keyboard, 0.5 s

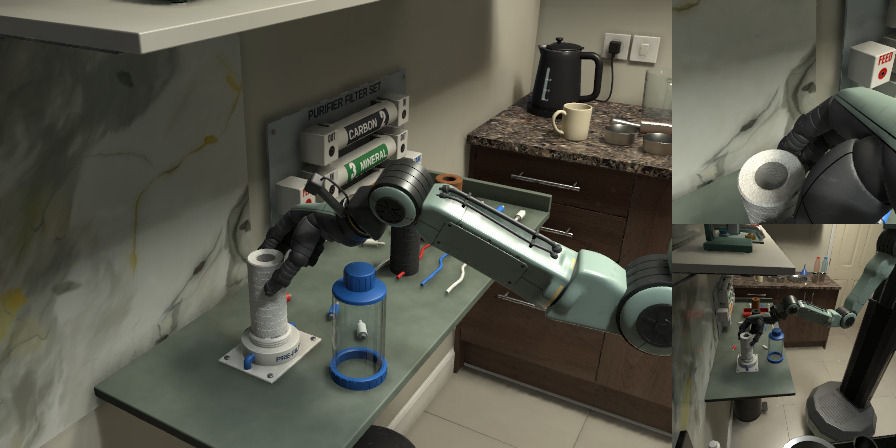R -100 504 911, -63 77 -13, -20 0 98, 48, tips 20 19 149, 30 86 150, 8 86 150, -13 51 68. Camera 646, 0 42 91, 100 0 0

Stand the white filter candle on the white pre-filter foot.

> d2 r5 w1 q1 z6 thumb 0 -19 2 index 1 11 2 middle 0 10 2
